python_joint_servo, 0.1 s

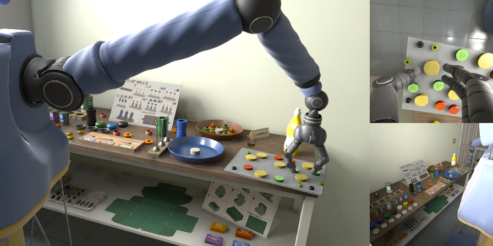R joints 15 118 -56 85 -53 30 0, 322 -1023 61, 0 0 -100, 20 98 0, 51, tips 0 -37 177, 15 36 178, -15 36 178. Torso joints 549. Base. Camera -792 -680 577, 94 10 -32, 12 -99 5
arm.servo_j([0.268, 2.059, -0.971, 1.488, -0.929, 0.517, -0.005])
arm.gripper.move(0.051)
arm.move_thumb(0.000, -0.037, 0.177)
arm.move_index(0.015, 0.036, 0.178)
arm.move_middle(-0.015, 0.036, 0.178)
torso.move(0.549)
base.move(0.000, 0.000, 0.000)

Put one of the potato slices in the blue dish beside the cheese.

arm.servo_j([0.273, 2.037, -0.988, 1.488, -0.912, 0.495, 0.002])
arm.move_index(0.015, 0.035, 0.178)
